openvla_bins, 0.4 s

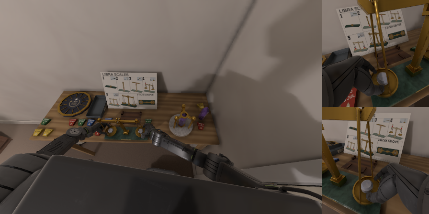R -123 164 751, -60 44 67, 3 -83 56, 23, tips 12 15 104, 13 64 105, 5 37 62, -8 34 55, -18 33 48. L -373 161 753, 50 49 71, -2 83 -56, 22, tips 12 -15 104, 12 -64 105, 5 -37 62, -9 -34 54, -18 -34 49. Base. Head 8 56. Camera 777, 0 -56 -83

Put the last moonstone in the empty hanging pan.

170 137 97 128 133 142 105 128 122 128 128 134 128 128 128 128 128 128 128 128 128 129 80 113 109 128 131 126 102 128 134 128 128 122 128 128 128 128 128 128 129 128 128 129 128 128 128 128 128
